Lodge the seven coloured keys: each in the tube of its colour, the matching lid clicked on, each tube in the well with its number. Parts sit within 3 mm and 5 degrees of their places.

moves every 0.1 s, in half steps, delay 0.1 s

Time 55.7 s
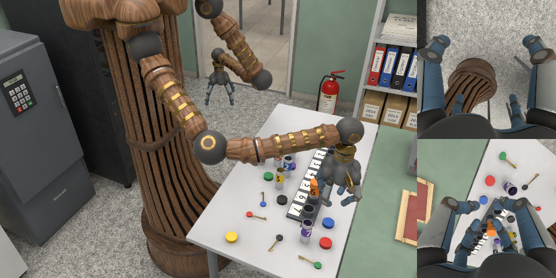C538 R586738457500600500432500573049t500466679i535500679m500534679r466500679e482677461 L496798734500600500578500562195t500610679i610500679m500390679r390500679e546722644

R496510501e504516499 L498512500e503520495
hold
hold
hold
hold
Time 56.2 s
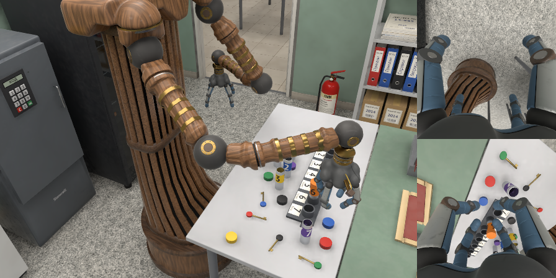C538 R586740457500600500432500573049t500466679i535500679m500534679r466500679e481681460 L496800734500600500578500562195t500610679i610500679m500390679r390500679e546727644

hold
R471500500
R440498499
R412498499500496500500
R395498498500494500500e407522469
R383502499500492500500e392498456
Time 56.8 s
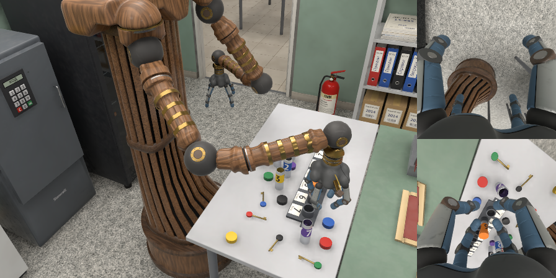C538 R575740457500600499431500573049t500466679i535500679m500534679r466500679e471686457 L496800734500600500578500562195t500610679i610500679m500390679r390500679e546727644

R377504498502490502500e385486453
R375508499502488502500e383486462
R375510499502488502500e383482470
R375516501502490502500e384492484
R375522499503490503500
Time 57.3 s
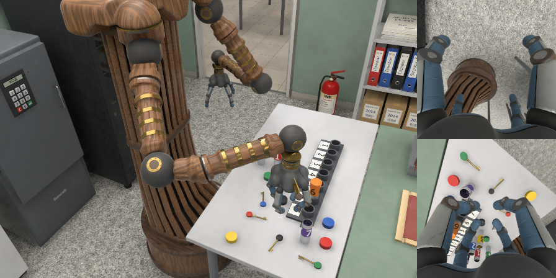C538 R542742457501600499425502566049t500466679i535500679m500534679r466500679e438685447 L496800734500600500578500562195t500610679i610500679m500390679r390500679e546727644

R379528500503488503500
R383536499500488502500
R387550500500490502500
R396562500500490502500
R420574499500492502500
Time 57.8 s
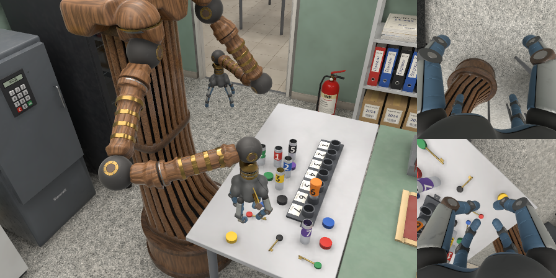C538 R509751456501600499418501558049t500466679i535500679m500534679r466500679e405689451 L496800734500600500578500562195t500610679i610500679m500390679r390500679e546727644

R443578500500494502500
R468570503
R486552503500498500500
R494526501
R498506500
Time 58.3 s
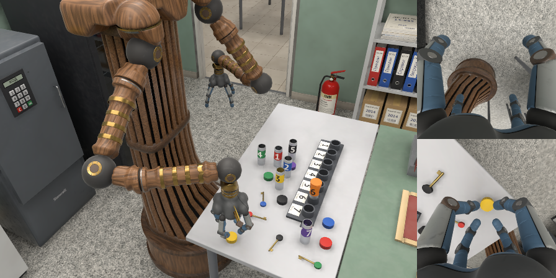C538 R496770456500600500415500553049t500466679i535500679m500534679r466500679e392694459 L496800734500600500578500562195t500610679i610500679m500390679r390500679e546727644

hold
R498498502
R498502502
R498520502
R497540505
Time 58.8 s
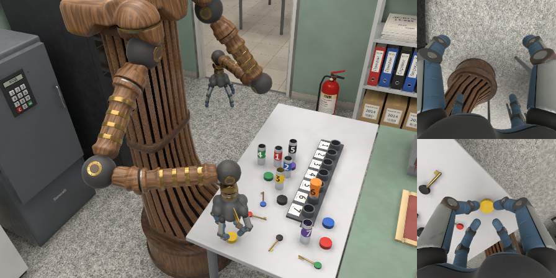C538 R496772456500600500415500553049t500466679i535500679m500534679r466500679e391694459 L496800734500600500578500562195t500610679i610500679m500390679r390500679e546727644

R497546505
R498542502
R498532502
R498518502
R498508502
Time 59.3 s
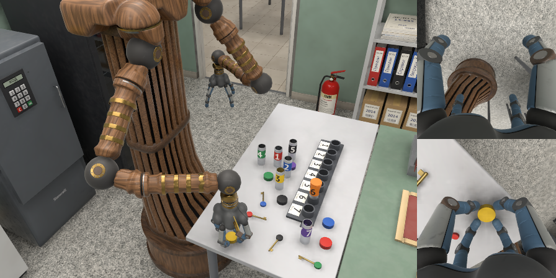C538 R495783457500600500415500553049t500466679i535500679m500534679r466500679e392698461 L496800734500600500578500562195t500610679i610500679m500390679r390500679e546727644

hold
hold
Rt500505500i495500500m500495500r505500500
R498500502500502500500t500510500r510500500
Rt500504500i495500500m500495500r505500500
R500500502500500500500t500499500i495500500m500499500r500501500
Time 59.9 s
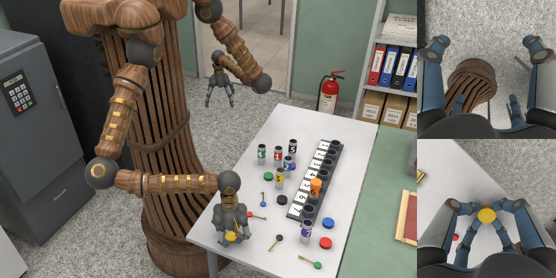C538 R495783457500600500416500554041t500471679i531500679m501531679r470500679e392698461 L496800734500600500578500562195t500610679i610500679m500390679r390500679e546727644

Rt500503498i496500498m499495498r504500498
Rt500509496i490500495m499489495r512500495
Rt500513495i484500492m500482492r519500492
Rt500513494i483500491m500481491r519500491
Ri483500492
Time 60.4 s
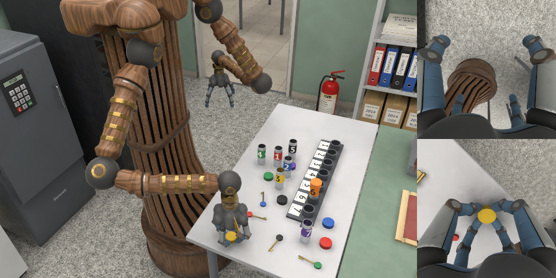C538 R495784457500600500416500554038t500472678i529500678m500530679r471500679e393698461 L496800734500600500578500562195t500610679i610500679m500390679r390500679e546727644

Rt500508496i489500495m500487494r513500494
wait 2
R498484502
R500458502e501492494
R508432510500496502500e509484484
R522414526503488503500t500509496i488500495r514501494e527474472
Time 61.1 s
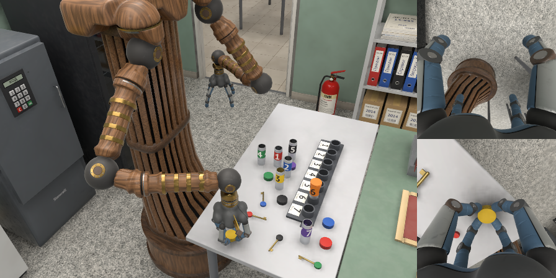C538 R495780457500600500416500554038t500472678i529500678m500530678r471500679e392697461 L496800734500600500578500562195t500610679i610500679m500390679r390500679e546727644

R538412545503480505500t500511496i486500494m500485493r516501493
R554420562506472507500t500512495i484500493m500483492r518501492
R566436576508468508500t500512494m500482491r518500491
R573450582508466508500
R576462586508466508500i484501492r518500491e625466464
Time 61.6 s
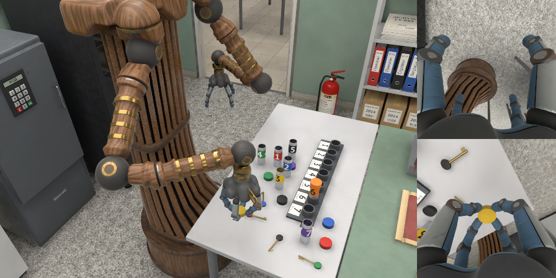C538 R507758470495600503407494535038t500473679i529500678m501530678r472500679e408690451 L496800734500600500578500562195t500610679i610500679m500390679r390500679e546727644

R577470590510466506500t500510496i486501494m500485494r515500493e630456469
R577476592510466506500t500511495i484501493m500483493r517500492e634446475
R579482589511466506500t500512494m500482491r518500491e635452489
R581486589511466506500e629474509
R579490591513468503500e622494527
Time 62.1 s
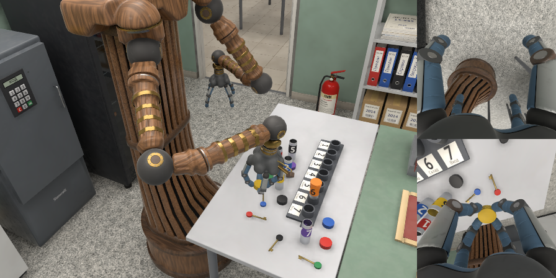C538 R528751494485599508401485503038t500473678i529500678m501530679r472500679e444679444 L496800734500600500578500562195t500610679i610500679m500390679r390500679e546727644

R576494588511472502500t500511495i485500493m500484493r516501492
R570496579509478502500t500512494i484500492m500482492r518501491
R558498567506486501500
R542500552504494499500
R525500531r518500491
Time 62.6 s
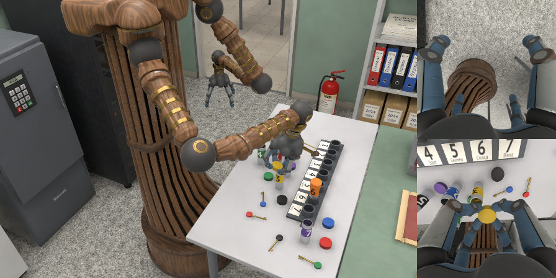C538 R549749516479597512404482478038t500473678i529500678m501530679r472501679e474678454 L496800734500600500578500562195t500610679i610500679m500390679r390500679e546727644

R509500512t500510495i486501494m500485493r516500492
Rt500508496i489501495m500487494r513500494
hold
hold
R498498498
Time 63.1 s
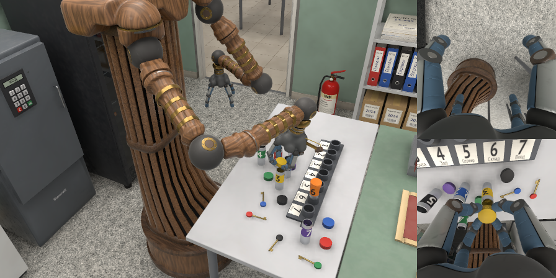C538 R552749520479597512404482477038t500473678i529500678m501530679r472501679e478679456 L496800734500600500578500562195t500610679i610500679m500390679r390500679e546727644

hold
R497498497
hold
hold
hold
R503516497t500513494i482501492m500479490r520501490
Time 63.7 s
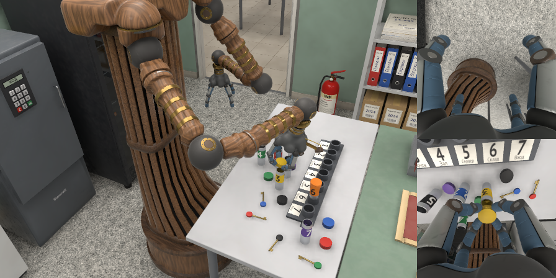C538 R552749520479597513404482477038t500473678i529500678m501530679r472501679e478679456 L496800734500600500578500562195t500610679i610500679m500390679r390500679e546727644

R507534494500498498500t500519490i474501486m500471484r528501484
R505534495
R501524496i474501486m500471484r528500484e501504504
R498514500
R496508501
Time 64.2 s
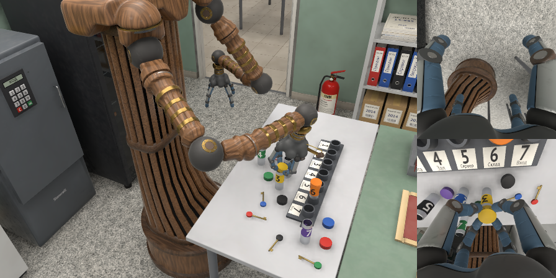C538 R553756519479597512404483476037t500474678i529501678m501530679r472501678e478681457 L496800734500600500578500562195t500610679i610500679m500390679r390500679e546727644

R495502503
R493498504
R492498502497500495500
R492500502494500489500
R491502504490500484500
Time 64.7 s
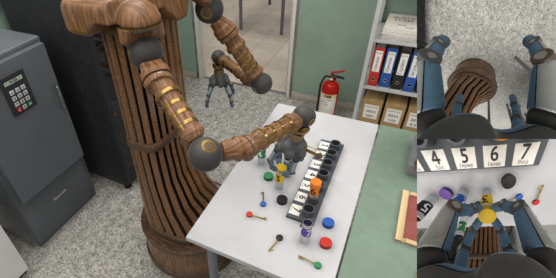C538 R553757519481598511404484477037t500474678i529501678m501530678r472501678e477681457 L496800734500600500578500562195t500610679i610500679m500390679r390500679e546727644

R491502504487500478500
R491504504487500478500t501520489i472501485m500469482r529500483
R495506503488500482500t501519490i473501486m500470483r528500484
R496514501494500489500t501521488i470501483m499467481r531500482
R498524498t501523486i467501480m499464477r534500479
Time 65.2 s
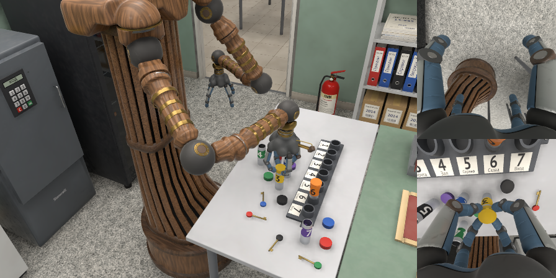C538 R552758520499600501403499477037t500474678i529501678m501530678r473501678e471682455 L496800734500600500578500562195t500610679i610500679m500390679r390500679e546727644

R500538498t501526485i463501477m499461475r536500477
R500548498t500525486i462499476m498461476r536498478
R498530498
R498530498
hold
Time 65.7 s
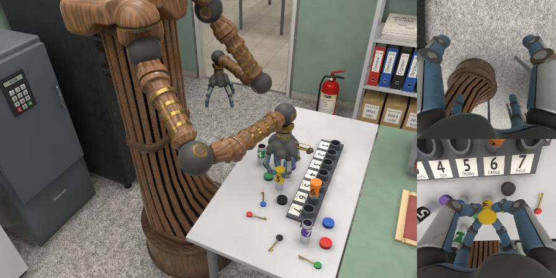C538 R552761520501600500403501477036t500474677i529501677m501530677r473501677e470683455 L496800734500600500578500562195t500610679i610500679m500390679r390500679e546727644

hold
R498514498
R498500498
R498482500
R500458500500502500500
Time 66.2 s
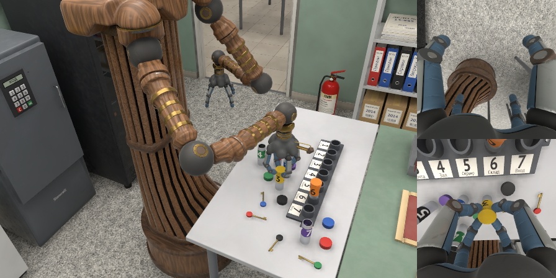C538 R552761520500600500403500477036t500474678i528501677m500529677r472500678e471683455 L496800734500600500578500562195t500610679i610500679m500390679r390500679e547727644

R507426505t500524486i467499480m500465480r535501479
R517406511500504500500t500519490i474499486m501473486r528501485
R544400521500510500500t500520489i472499485m501471484r530501483
R568408532500512500500t500522487i469499482m500467481r533500480
R593428541500512500500t500525485i465499478m500463478r537500477e597456542
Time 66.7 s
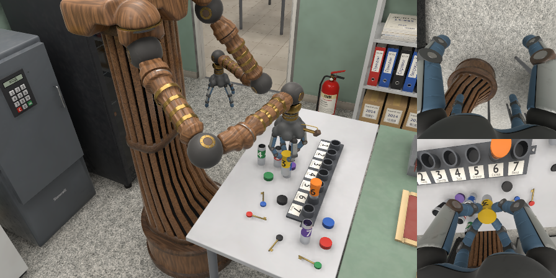C538 R559739523501600500401501483037t500473678i529501678m501530678r472500678e478675455 L496800734500600500578500562195t500610679i610500679m500390679r390500679e546727644

R604450547500514500500t500526484i463499476m500462476r538500475e602460556
R610468552500514500500e601468568
R612484551500514500500i463499477
R613500551500514498500
R609516548499512496500
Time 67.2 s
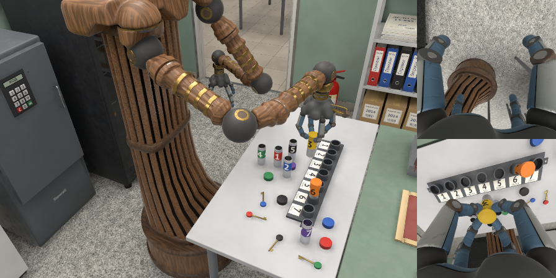C538 R589729536498600500400498496036t500474678i528501678m500529678r473500678e505665471 L496800734500600500578500562195t500610679i610500679m500390679r390500679e546727644

R593542541499510496500
R572562529499510496500
R540566516
R513554503e507518521
R499532496
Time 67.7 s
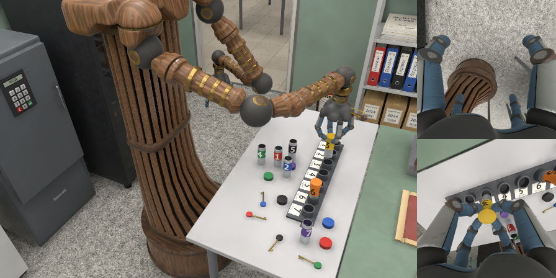C538 R609742546499600500400499504036t500474678i528501678m500529678r473500678e520667492 L496800734500600500578500562195t500610679i610500679m500390679r390500679e546727644

R497510497
hold
hold
R498510500
R498520500500500498500
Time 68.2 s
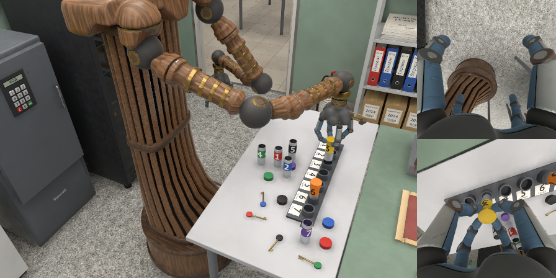C538 R610745545500600499400500503036t500474678i528501678m500529678r473500678e520668492 L496800734500600500578500562195t500610679i610500679m500390679r390500679e546727644

R498522498
R498518498
R498518498
R496522499
R496526499
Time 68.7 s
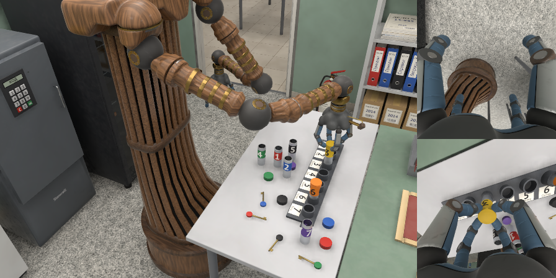C538 R610752545501600499400501503036t500474678i528501678m500529678r473500678e519671493 L496800734500600500578500562195t500610679i610500679m500390679r390500679e546727644

R498526500
R498522500
R496518501
R496508499
hold
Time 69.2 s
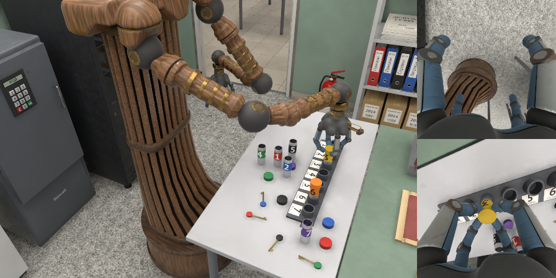C538 R610758546501600499400501503036t500474678i529501678m501529678r473500678e519675495 L496800734500600500578500562195t500610679i610500679m500390679r390500679e546727644

hold
R498502498t500520490i471499484m500470484r530501483
Rt500507497i490500496m500489496r511500496
Rt500499500i501500500m500501500r499500500
hold
Rt500499499i501500499m500501499r499500499
Rt500498500i501500500m500502500r498500500
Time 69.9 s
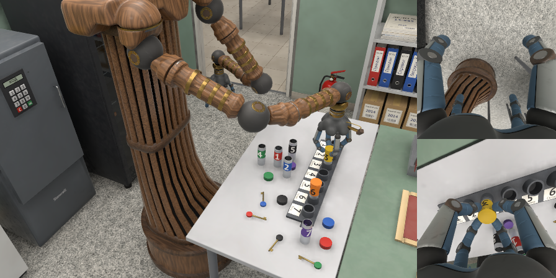C538 R610758545501600499400501503041t500471678i531501678m501531678r470500678e518675495 L496800734500600500578500562195t500610679i610500679m500390679r390500679e546727644

Rt500495500i504500500m500504500r495500500
Rt500493500i506500500m500506500r494500500
Rt500495501i505500501m500503501
Ri502500501r498500501
hold
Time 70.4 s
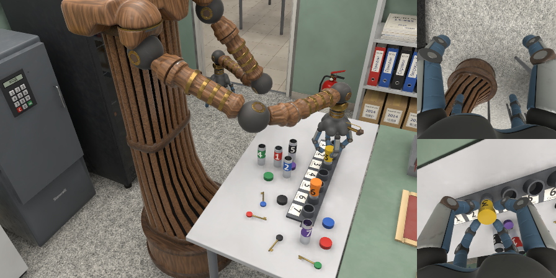C538 R610758545501600499400501503053t500464679i536501679m501536679r464500679e518675495 L496800734500600500578500562195t500610679i610500679m500390679r390500679e546727644

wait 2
R498468500t500501500r501500500
R490440502i499499500m499499500e505470487
R456434505500492500500
R418446510500480500500
R390472514502470502500i499500500m500499500
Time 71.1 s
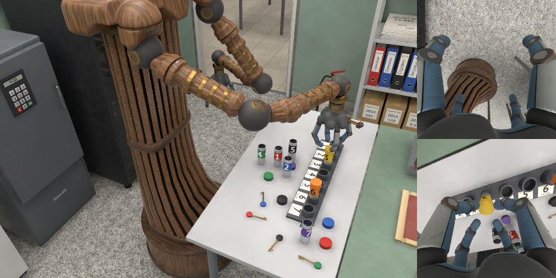C538 R606749546501600499400501501051t500465679i536500679m500536679r465500679e517671490 L496800734500600500578500562195t500610679i610500679m500390679r390500679e546727644

R375502517502464502500e449520444
R375532517500462502500e449526452
R387554516501462504500
R423582513501472504500
R459598507501486504500
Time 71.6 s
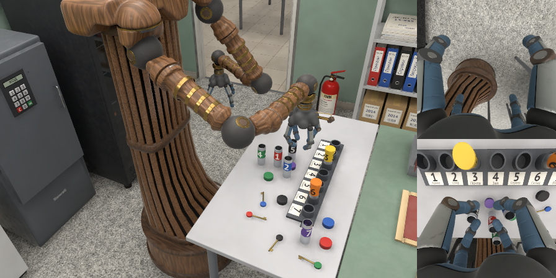C538 R576751550502600500405502469050t500465679i535500679m500535679r465500679e503677475 L496800734500600500578500562195t500610679i610500679m500390679r390500679e546727644

R482588504500494502500
R494564499
R496532499
hold
hold
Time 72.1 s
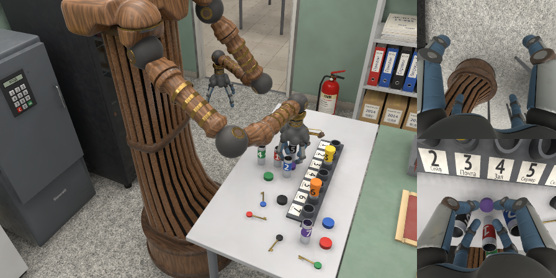C538 R571771551500600500407500463050t500465679i535500679m500535679r465500679e498686477 L496800734500600500578500562195t500610679i610500679m500390679r390500679e546727644

hold
R498520498
R498542498500500502500
R498548500
R500542500
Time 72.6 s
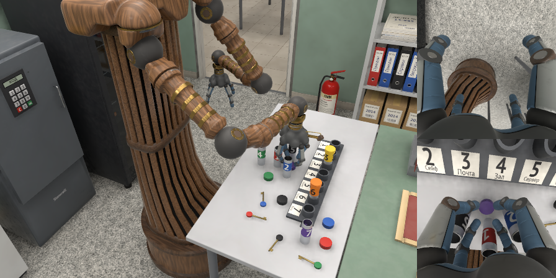C538 R570776551500600500407500463050t500465679i535500679m500535679r465500679e498688478 L496800734500600500578500562195t500610679i610500679m500390679r390500679e546727644

R498532500
R496518499
R496508499
hold
hold
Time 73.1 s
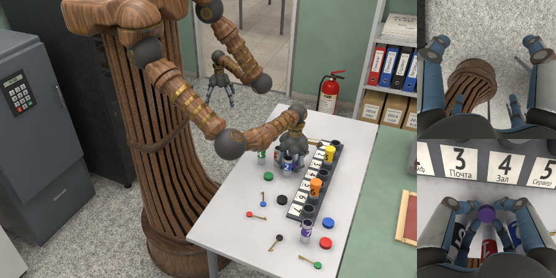C538 R570783551500600500407500463050t500465679i535500679m500535679r465500679e497691480 L496800734500600500578500562195t500610679i610500679m500390679r390500679e546727644

Rt500506500i495500500m500495500r505500500
Ri490500500
Rt500506500i495500500m500495500r506500500
Rt500506500i495500500m500494500r506500500
R498500500t500504498i495500498m500495498r505500498
Rt500508495i488500494m500489494r511500494
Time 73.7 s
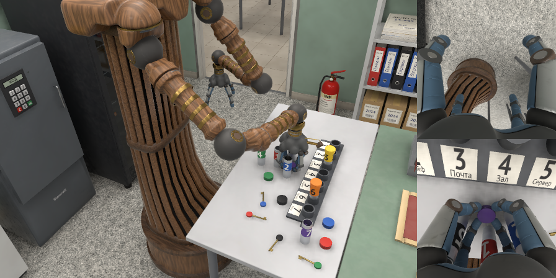C538 R570783551500600500407500463040t500471680i530500680m500531680r470500680e497691480 L496800734500600500578500562195t500610679i610500679m500390679r390500679e546727644

Rt500512493i482500490m500482490r517500490
Ri482500491m500482491r518500491
Rr517500492
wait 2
Rm501483492
R498484498
R498456498
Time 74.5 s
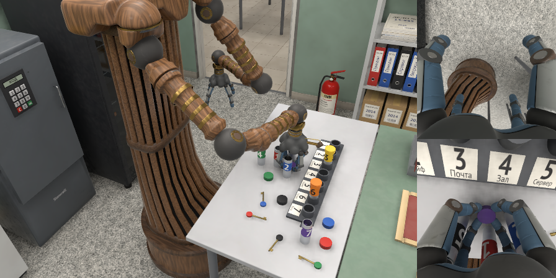C538 R571783551500600500407500463038t500472678i528500678m500529678r471500678e497691480 L496800734500600500578500562195t500610679i610500679m500390679r390500679e546727644

R498426498e513464483
R498400498
R497388486500504500500
R496388464502512502500
R493410432504522501500
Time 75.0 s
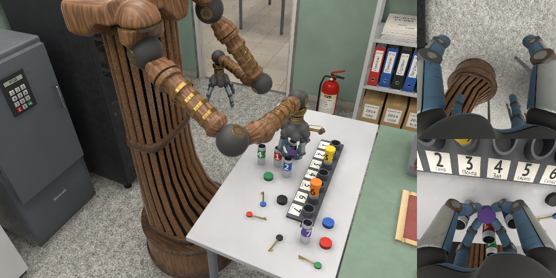C538 R570763550500600500407500464038t500472678i528500678m500529678r471500678e499682474 L496800734500600500578500562195t500610679i610500679m500390679r390500679e546727644

R491446402509532502500
R491476383509540504500
R490492377509544504500e428504450
R490498377509546504500e427504457
R490498377509546504500e431508464
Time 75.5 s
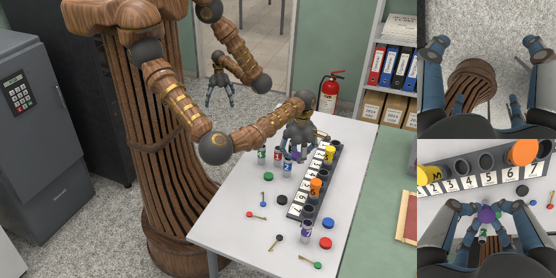C538 R569749525500600507400500494038t500472678i528500678m500529678r471500678e483679460 L496800734500600500578500562195t500610679i610500679m500390679r390500679e546727644

R490498379509544504500e438508470
R490500379508544507500e446506477
R490500379508544507500e455502481
R490500379508544507500e462500484
R490498379508544508500e470496486
